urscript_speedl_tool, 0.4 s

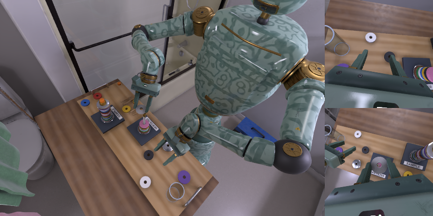R -33 550 403, -17 85 -50, -95 0 33, 43. L 67 657 230, -56 74 -38, -54 2 84, 62. Base. Camera 1597, 9 80 59, 99 -11 0

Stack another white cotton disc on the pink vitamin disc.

speedl(in_tool([0.003, -0.038, 0.008, 0.01, 0.00, -0.02]), a=5) # right
rq_move(168) # right
speedl(in_tool([0.000, 0.000, 0.000, 0.00, 0.00, 0.00]), a=5) # left
rq_move(111) # left
set_base([0.000, 0.000, 0.000])
